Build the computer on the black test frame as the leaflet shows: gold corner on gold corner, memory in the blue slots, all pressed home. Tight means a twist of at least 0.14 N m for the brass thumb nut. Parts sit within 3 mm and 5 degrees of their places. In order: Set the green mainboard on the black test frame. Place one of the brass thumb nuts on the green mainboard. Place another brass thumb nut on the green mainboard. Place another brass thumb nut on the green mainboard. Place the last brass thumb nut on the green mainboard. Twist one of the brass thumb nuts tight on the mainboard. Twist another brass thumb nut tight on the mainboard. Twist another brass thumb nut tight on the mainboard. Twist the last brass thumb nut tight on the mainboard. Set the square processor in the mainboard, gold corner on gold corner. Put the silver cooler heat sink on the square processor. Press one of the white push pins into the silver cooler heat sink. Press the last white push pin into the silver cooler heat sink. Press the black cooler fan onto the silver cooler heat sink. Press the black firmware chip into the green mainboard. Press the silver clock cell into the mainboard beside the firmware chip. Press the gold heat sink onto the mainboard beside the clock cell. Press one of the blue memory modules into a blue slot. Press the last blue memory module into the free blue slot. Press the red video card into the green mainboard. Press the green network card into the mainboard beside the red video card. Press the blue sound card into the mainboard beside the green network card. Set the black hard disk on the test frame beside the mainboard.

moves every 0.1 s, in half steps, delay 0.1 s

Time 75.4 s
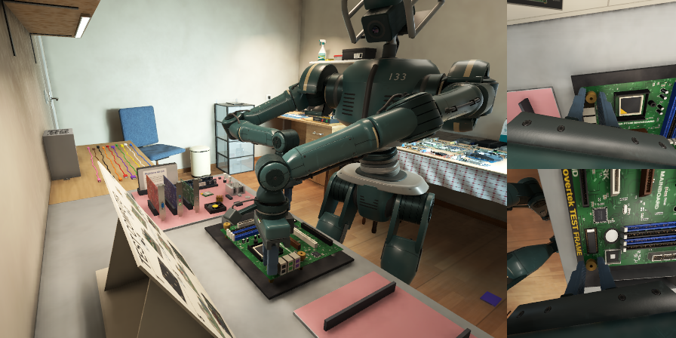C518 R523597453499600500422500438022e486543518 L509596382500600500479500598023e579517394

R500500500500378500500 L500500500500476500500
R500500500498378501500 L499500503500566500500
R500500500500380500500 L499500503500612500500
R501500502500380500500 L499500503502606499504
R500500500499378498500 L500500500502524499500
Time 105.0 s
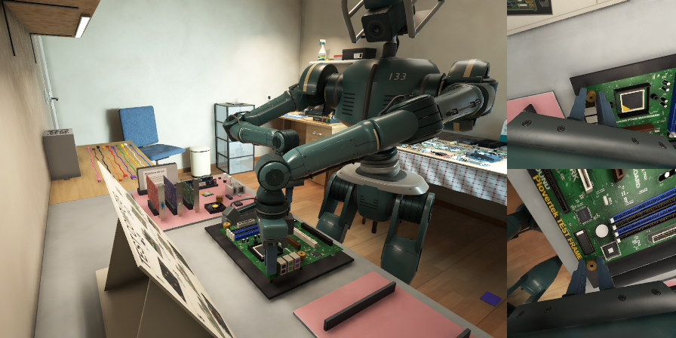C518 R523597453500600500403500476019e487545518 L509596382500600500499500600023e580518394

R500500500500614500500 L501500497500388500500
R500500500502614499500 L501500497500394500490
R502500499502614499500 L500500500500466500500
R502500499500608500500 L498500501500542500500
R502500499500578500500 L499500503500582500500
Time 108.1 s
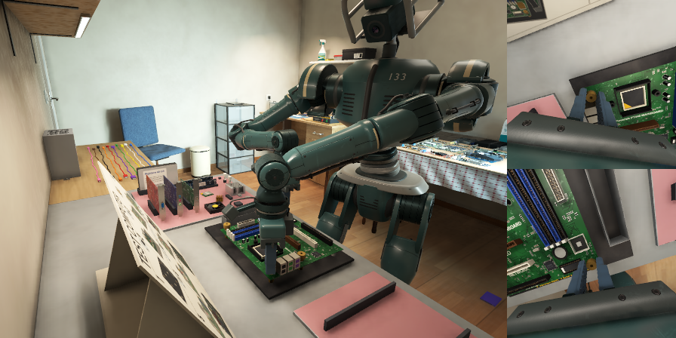C518 R523597453500600501462499593018e492553520 L509596382500600500502500600023e580518394

L501500497500390500500
L501500497500396500488
L500500500500478500500
L498500501500566500500
L499500503500612500500
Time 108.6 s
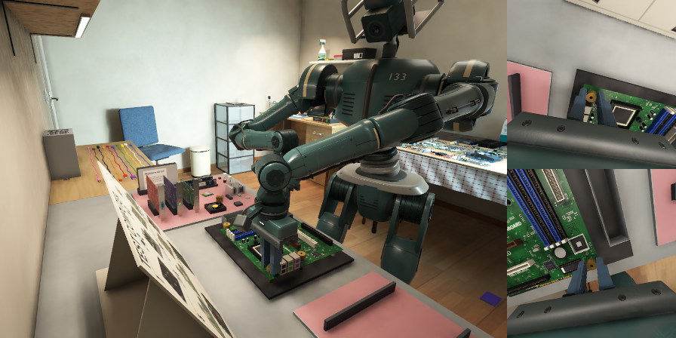C518 R523597453500600501462499593018e492553520 L509596382500600500451500587019e580518394

L499500503500606500504
L500500500501526502500
L501500497500436500500e499492503
L501500497500388500500
R503500497498492501510 L499498498500396500487
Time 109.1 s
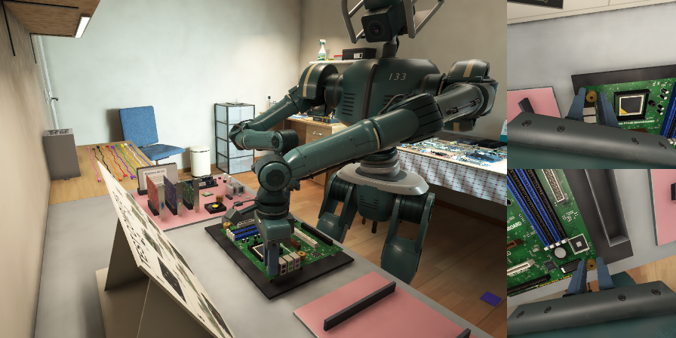C518 R523597453500600501462499593018e492553520 L509596382500600500468500595023e580518394

R503500497498452501504 L502500499500478500500
R502500499500410500500 L500500500500566500500
R498500501500390500500 L499500503500612500500
R498500501500386500500 L499500503502606499504
R500500500499386498500 L501500502502524499500
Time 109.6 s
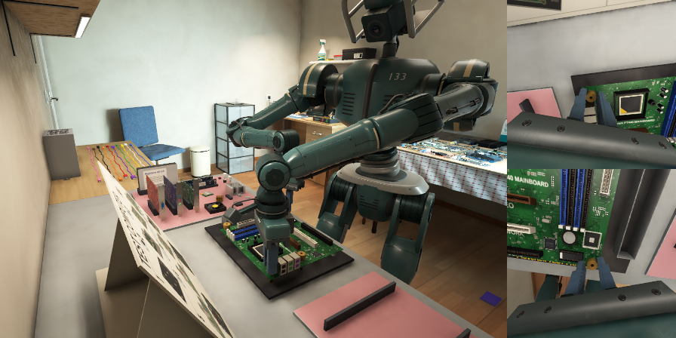C518 R523597453499600500414499551022e490549519 L509596382500600500491500600020e580518394

R501500502499384498500 L501500497500436500500
R500500500498384501500 L500500496498390501500
R500500500498386501500 L501500497498396501487
R498500501500386500500 L500500500500476500500
R498500501500402500488 L499500503500566500500
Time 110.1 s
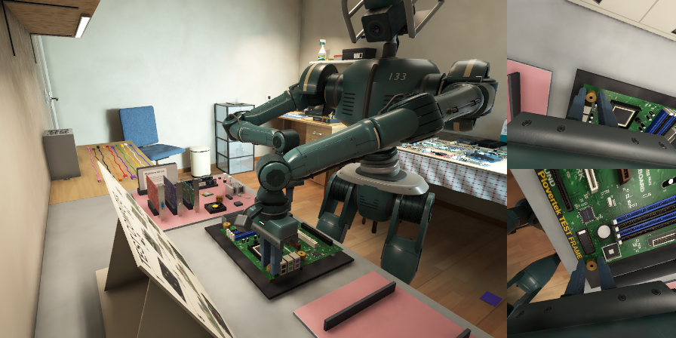C518 R523597453500600500413500451022e486543518 L510596382500600500440500580020e580518394

R500500500500478500500 L499500503500612500500
R499500498500562500500 L499500503502606499504
R499500498500604500500 L500500500500524500500
R500500500500614500500 L502500499500434500500e498490501
R500500500500614500500 L501500497500390500500
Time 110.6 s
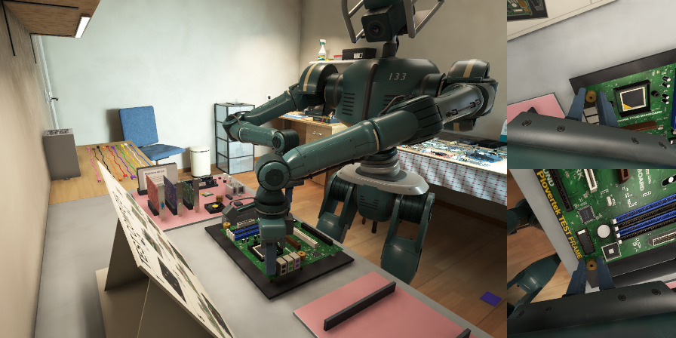C518 R523597453500600500404500471019e486544518 L509596382500600500489500599023e580519394

R500500500500614500500 L499500498500394500487
R500500500502614499500e510518502 L500500500500460500500
R500500500502614499500 L500500500500534500500
R502500499500614500500 L499500503500572500500
R502500499500608500500 L499500503500576500500
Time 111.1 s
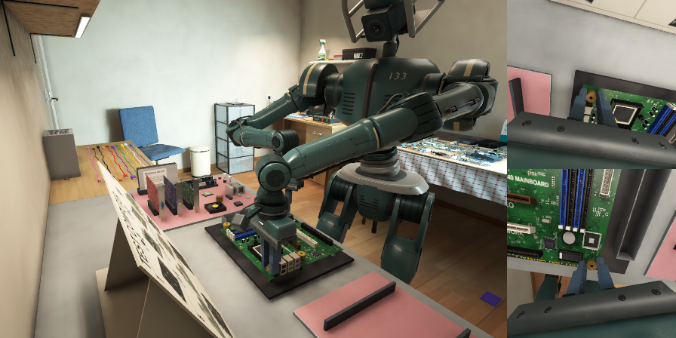C518 R523597453500600500426500567019e489549519 L509596382500600500456500590019e579517394

R502500499500578500500 L501500502500558500500
R501500497499546498500 L501500502500536500500
L500500500501518502500
R501500497500506500500
hold
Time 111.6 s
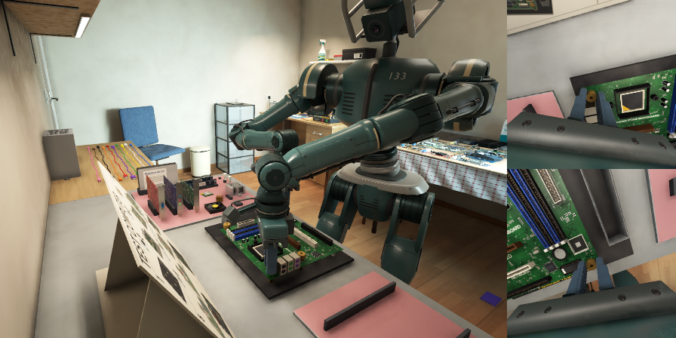C518 R523597453500600500466500594018e492553520 L509596382500600500490500600019e580518394

hold
R503500497499516498500
R503500497499530498500
R503500497498530501500
R501500497498524501500
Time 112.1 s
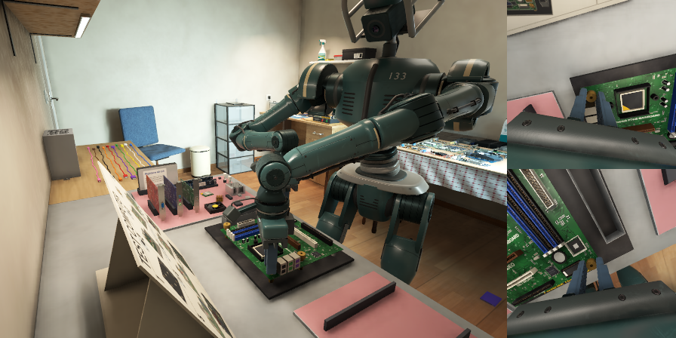C518 R523597453500600501480499598018e493554520 L509596382500600500491500600019e580518394

R501500497499514498500
R501500497499506498500
hold
hold
R503500497498502501510 L500500500502500499510
R503500497498502501505 L500500500500500500505
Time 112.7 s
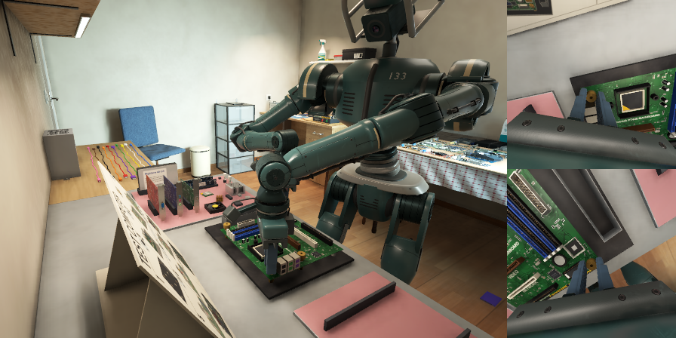C518 R523597453500600501488499599018e493555521 L509596382500600500491500600019e580518394

R501500497500500500500 L500500500500500500500
hold
hold
hold
R500478500 L500478500
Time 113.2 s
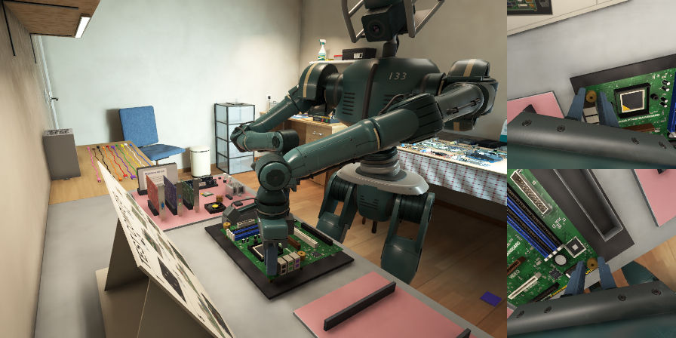C518 R523597453500600500489500599023e493555520 L509596382500600500491500600024e580518394

R498454501500498500500e480472489 L501454502500500500503
R492438497500488500503e465448484 L505428502500498500500
R484438493500476500500e460432482 L511422506500490500500
R472464485500456500500e469440487 L523454514500466500500
R459494480500438500500e482462494 L538498523499444498500
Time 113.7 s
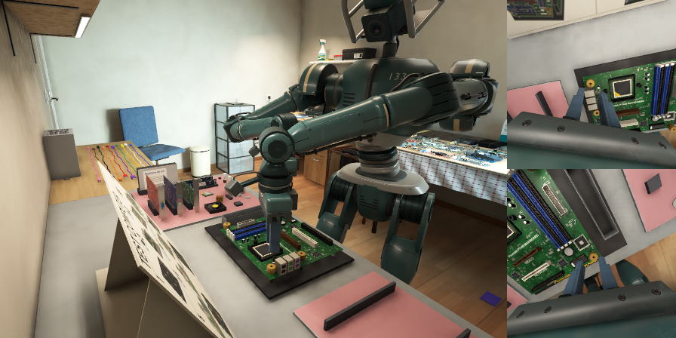C518 R521584452500600500476500597026e487545517 L511581384499600500485500599027e583508390

R453508476500428500500e490478498 L546526528499432498500
R453510476500428500500 L547530530500430500500
R455510475500426500500 L548532532500430500500e519480483
R455510475500426500500 L545532531500432500500e515478489
R454508473498426501500 L536526524502446499500
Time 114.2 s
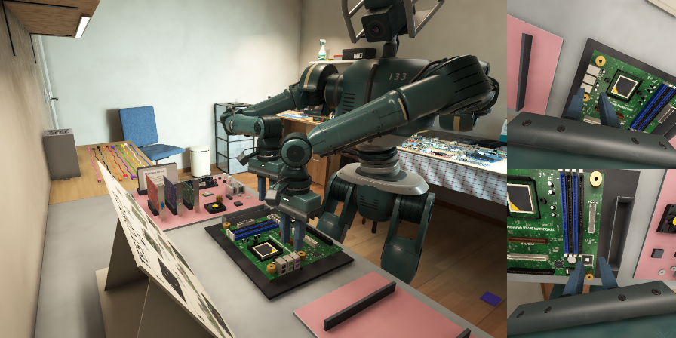C518 R510586446500600501427500568026e484538515 L521587391500600500435500576027e589502383

R455510475498426501500 L526516515502464499500
R455508475498426501500 L512508508500480500500
R455508475500428500500
R453510476500428500500 L500500500
R453510474498426501500
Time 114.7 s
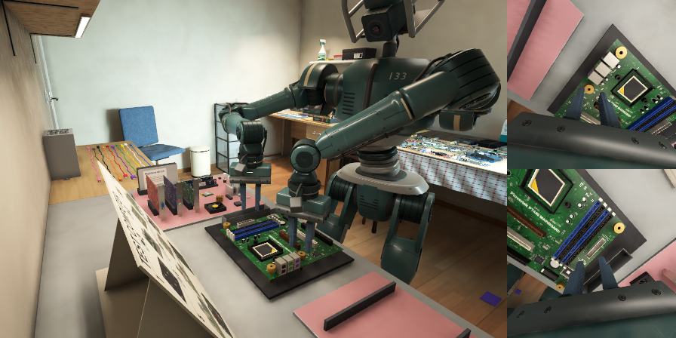C518 R497588438500600500400500501026e483535512 L527591395500600500416500554027e591499382

R455510475498426501500
R455508475500426500500
R455508475500428500500
R456508477498432501500
R466508481498444501500
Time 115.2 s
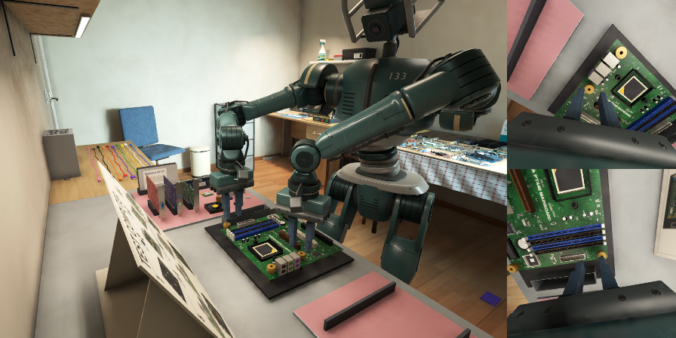C518 R485591432500600500421500439026e483533507 L527591395500600500416500554027e591499382

R478504488501462502500
R489500494501480502500
R497500497
hold
hold
hold
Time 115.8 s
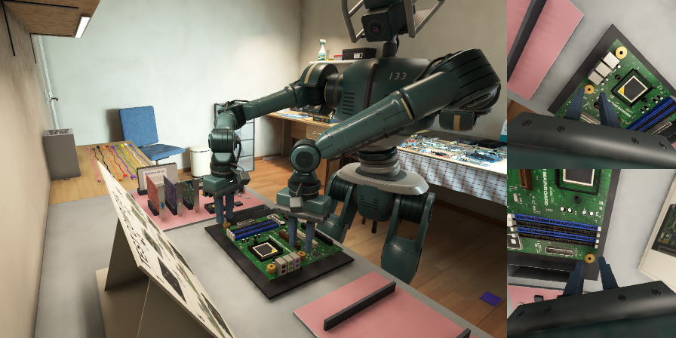C518 R480592429500600500438500421026e483532504 L527591395500600500416500554027e591499382

hold
R501510502 L506510498
R503520501 L510520498
R502524499 L508524499
R500520500500494500496 L504522498500496500496
R500514500499466498500 L500514500500470500500
R499506498499436498500 L496504502500442500500e498508501
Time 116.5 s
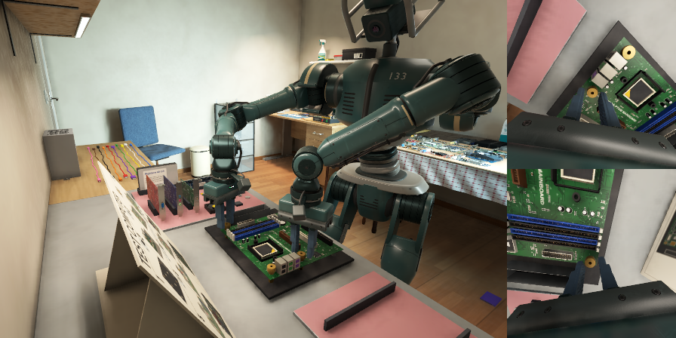C518 R481596429500600500439500421022e484534504 L529596394500600500415500553027e591502382

R498500496500422500500 L496500500500428500500
R498498496500432500490 L497500499500438500490
R500498500500500500500 L500498500500504500500
R500498500498576501500 L504498498500576500500
R501498502498616501500 L506498498500614500500
